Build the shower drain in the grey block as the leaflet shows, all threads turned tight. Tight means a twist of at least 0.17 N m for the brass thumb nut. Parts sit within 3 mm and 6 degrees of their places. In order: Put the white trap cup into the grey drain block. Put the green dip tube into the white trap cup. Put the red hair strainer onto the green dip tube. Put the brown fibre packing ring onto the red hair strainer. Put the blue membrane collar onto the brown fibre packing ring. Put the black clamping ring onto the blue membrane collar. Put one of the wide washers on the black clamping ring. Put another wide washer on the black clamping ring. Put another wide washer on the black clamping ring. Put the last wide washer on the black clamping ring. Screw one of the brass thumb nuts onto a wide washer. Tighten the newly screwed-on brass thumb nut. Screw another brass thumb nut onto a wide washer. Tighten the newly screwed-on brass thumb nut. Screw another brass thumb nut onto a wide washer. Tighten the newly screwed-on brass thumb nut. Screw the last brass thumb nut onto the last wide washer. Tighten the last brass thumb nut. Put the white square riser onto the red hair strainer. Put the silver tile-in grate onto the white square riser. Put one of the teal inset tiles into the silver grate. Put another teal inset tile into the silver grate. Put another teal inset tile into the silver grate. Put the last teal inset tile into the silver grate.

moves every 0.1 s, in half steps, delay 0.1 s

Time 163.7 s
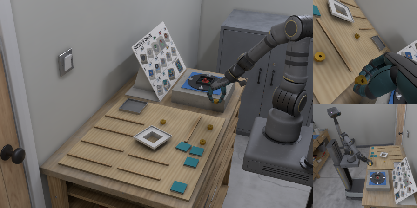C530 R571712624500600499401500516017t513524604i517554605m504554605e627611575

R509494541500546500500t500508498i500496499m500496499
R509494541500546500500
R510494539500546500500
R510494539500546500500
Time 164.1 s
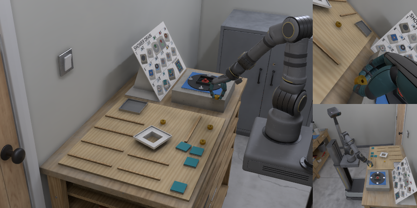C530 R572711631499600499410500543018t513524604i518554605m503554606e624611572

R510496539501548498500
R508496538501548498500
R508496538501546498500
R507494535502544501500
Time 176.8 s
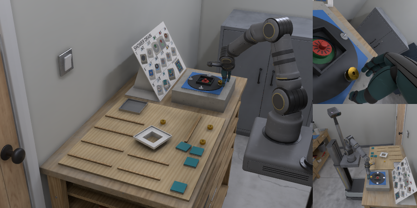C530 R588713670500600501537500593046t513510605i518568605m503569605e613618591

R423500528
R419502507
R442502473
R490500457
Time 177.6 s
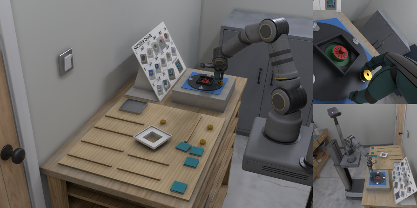C530 R579713667500600501536499593052t513510605i518571605m506579606e610619591

R536500528i497490501
R482500553i499492500m500499500
R434502552i500498500
R422500515
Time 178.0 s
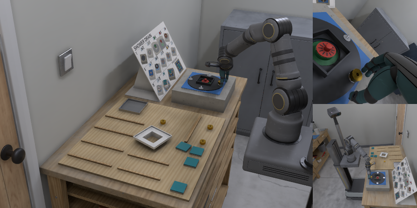C530 R584713671500600500537500593045t513510605i517567605m504567605e613619592

R444500474m500501500
R490498457i500501500
R528498460
R555500467
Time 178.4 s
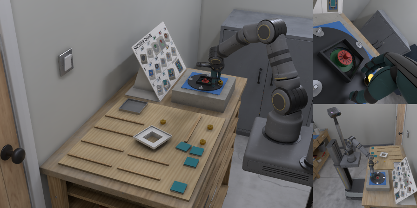C530 R576713668500600501537499593047t513510605i518568605m505571606e609621594

R570502473
R564502499m496487499
R538500527i497490500m498490499
R482500553i499491500m499498500
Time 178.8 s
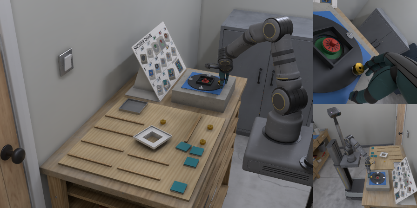C530 R586713666500600501537499593047t513510605i518572605m504568605e613617589

R434500552i500498500m500501500
R423500513
R444500474i500502500m500502500
R490500457
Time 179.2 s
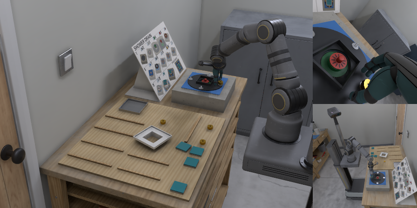C530 R577714672500600500537500593045t513510605i518568605m503568605e609621595

R530500461
R555500467m500498500
R571500472m498493500
R560500497m498487499
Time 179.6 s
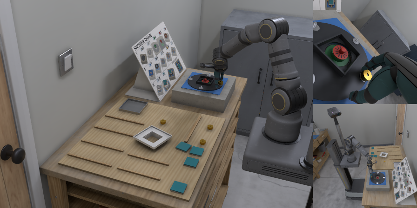C530 R580713667500600501536499593054t513510605i520575605m505578606e610619591

R538500529i497490500m499492499e514504519
R482500553i499492500m499499500
R434502552i500498500
R422502515m500502500
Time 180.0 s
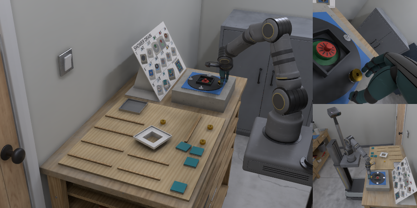C530 R584713671500600500537500593045t513510605i517568605m503567605e612619592

R444500474
R490498457i500501500
R530498461
R555500467
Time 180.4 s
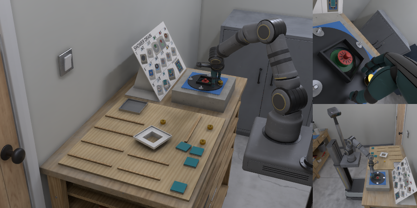C530 R576713668500600501537499593048t513510605i518568605m505572605e609621594

R571502472m498493500
R560500497m498488500
R538500529i497490501m499491500
R482500553i498492500m499498500
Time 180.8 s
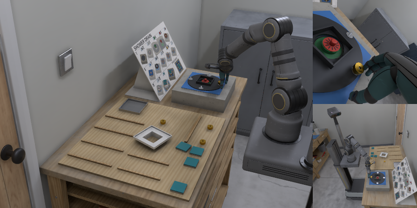C530 R585714665500600501537499593049t513510605i519574605m504569605e612617589

R434502552i500498500m499501500
R423500513m500502500
R444500474
R490498457i500501500
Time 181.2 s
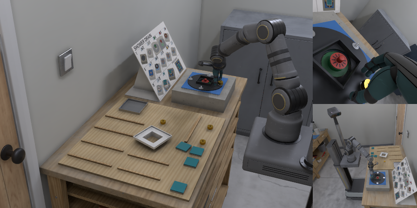C530 R577714672500600500537500593045t513510605i518568605m503568605e609621595

R530498461
R555500467
R570502473m498493499
R564502497m496487499e527492494
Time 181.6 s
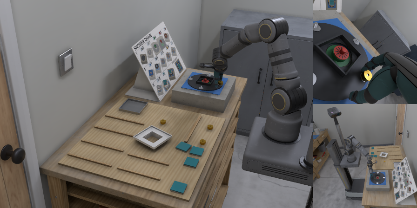C530 R579713667499600501536499593053t513510605i520572605m507580606e610619591

R547502527i497493500m497485498
R488498549i496491500m499496499
R435500551i499497500m500501500
R422500515i499500500m500503501
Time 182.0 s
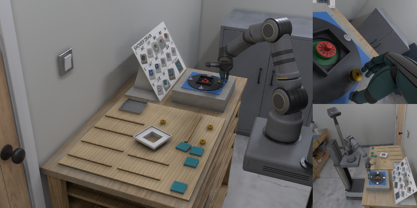C530 R584714671500600501537500593044t513510605i518568605m503566604e612619592

R442500473i500501500
R488498456
R530498461
R557500468
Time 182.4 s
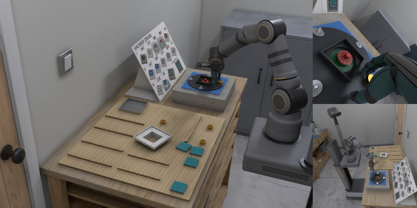C530 R576713668500600501537499593048t513510605i517568605m505573606e608621594

R570502473m498493499
R566502498m495487499
R561502524i496498500m496484498
R550502530i491495500m498485498
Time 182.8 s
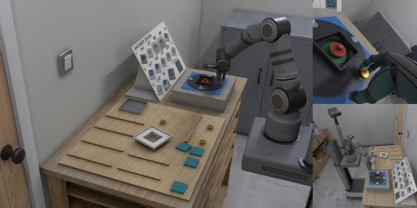C530 R583714667500600501535499594051t513510605i523574605m504572606e612618589

R517498522i497496500m500498500
Ri499499500m501503501
hold
Ri501500500
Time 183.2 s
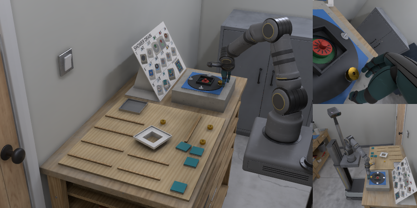C530 R588714670500600500537500593045t513510605i517568605m503566605e613618591

hold
Rm500501500
hold
hold
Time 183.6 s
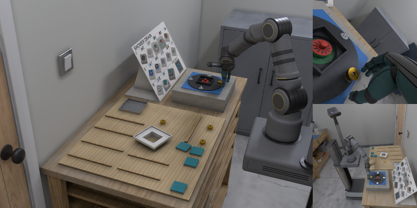C530 R588714670500600501537500593046t513510605i518568605m504568605e613618591

hold
hold
hold
hold
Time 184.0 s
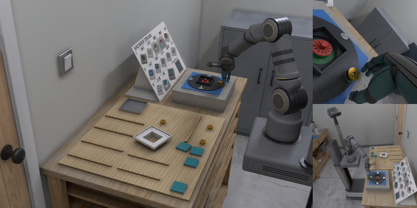C530 R588714670500600501537500593046t513510605i518568605m504569605e613618592

hold
hold
hold
R488500503t500503500i500497500m500497500
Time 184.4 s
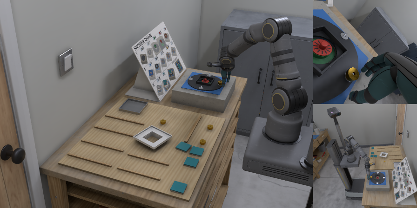C530 R588714670500600501537500593046t513510605i518568605m504569605e613618592

R477500508t500505500i500495500m500495500
R471500512i500495500m500495500
R473500512t500505500i500495500m500495500
R481500509t500505500i500495500m500495500
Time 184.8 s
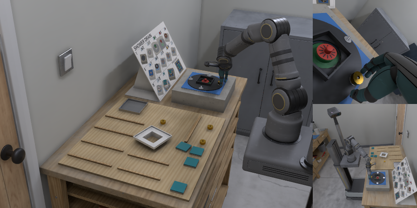C530 R584714671500600500537500593037t513514605i518563605m504564605e611619593

Ri500495500m500495500
Rt500504500i500495500m500495500
Rt500505500i500495500m500495500
Rt500505500i500495500m500495500
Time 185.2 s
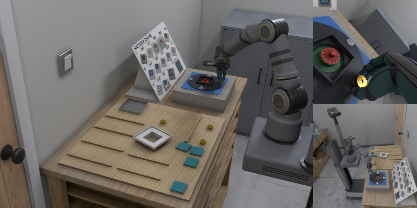C530 R582714672500600501537500593026t513519605i518557605m504558605e610620594

Rt500505500i500495500m500495500
Rt500505500i500494500m500495500
Rt500504499i500497499m500499499
Rt500513496i499492497m500496498
R498500499500502500500t501521492i499487495m500494497
R498500499500514500500t502523491i499485494m500492497
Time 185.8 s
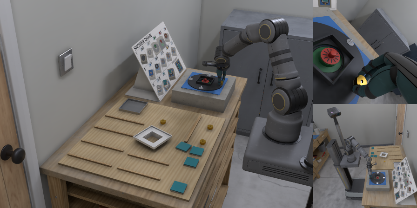C530 R582714672500600501537500593018t513523605i518554606m504554605e610620594

R500498500500530500500t502523492i499484494m500491497
R499498502500540500500
R499498502500546500500t502522492e484516522
R500498500500546500500m501490496
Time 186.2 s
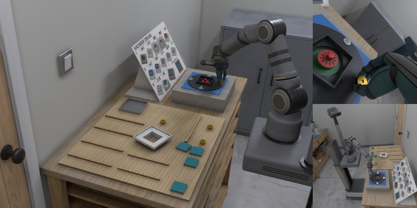C530 R582714672500600501550500587016t512525604i518552605m503554605e608622595

R500498500500548500500
R501498498500548500500t507523492
R501500498500548500500
R503500499500546500500
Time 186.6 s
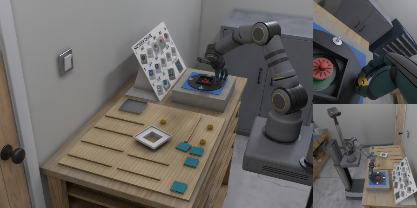C530 R582714672500600501572500570016t508525604i519551605m504555606e605625599

R501498498498544499500t511523491i498488495m500488495
R501498498498532499500
hold
Rt514523491
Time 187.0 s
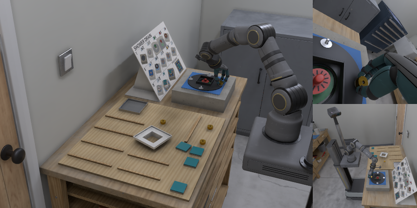C530 R582714673500600500587500550015t507525604i519550605m503555606e602629602

hold
hold
Rt507512497i499494498m500494498
R503496497t499500500i500499500m500499500
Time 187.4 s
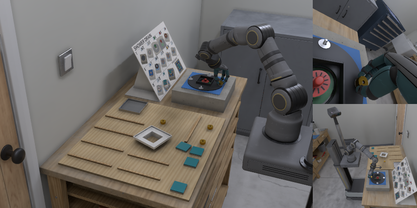C530 R582714673500600500588500548015t508525604i519550605m503555606e602629602

Rt499499500i500501500m500501500
Rt500499500i500502500m500502500
R502496496t501498500i499502500m500502500
R501496498t501498500i499503500m500503500
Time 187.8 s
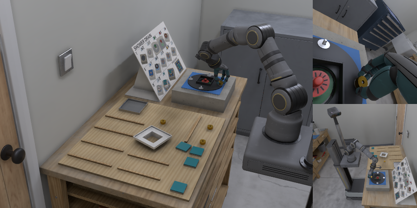C530 R582714673500600500588500548020t506523604i520553605m503557606e602629602

Rt503493500i499508500m500506500
Rt504494500i499509499m500504499
Rt504496500i499507500
Rt503499500i499502500
